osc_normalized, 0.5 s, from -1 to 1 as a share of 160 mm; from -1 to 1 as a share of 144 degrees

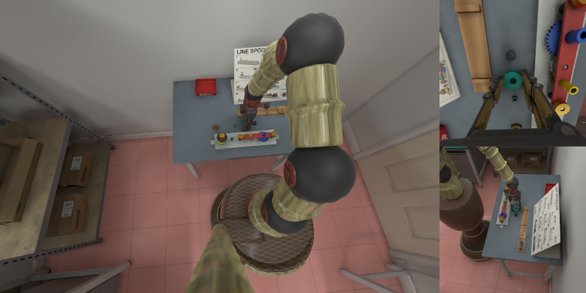R 509 21 24, 0 0 -100, -100 -6 0, 41. Camera 33 189 904, 36 -2 -93, -4 -100 0

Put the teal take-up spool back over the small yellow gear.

[0.001, -0.001, 0.079, 0.000, 0.000, 0.000, 0.52]
